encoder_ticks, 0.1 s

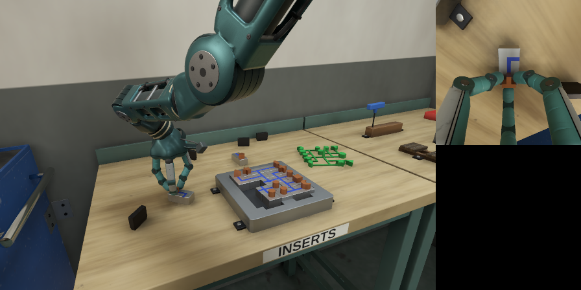R joints -35 31 50 -39 -91 -75, 486 197 40, 0 0 -100, -39 92 -1, 18, tips 0 -17 152, 15 9 153, -15 9 153. Torso joints 842. Base. Camera -93 223 366, 90 -24 -36, -27 -96 -5
1651,2403,2622,1601,1010,1190,18,0,-17,152,15,9,153,-15,9,153,842,0,0,2048

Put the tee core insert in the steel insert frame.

1651,2403,2623,1601,1010,1189,8,0,-13,152,10,6,153,-10,6,153,842,0,0,2048
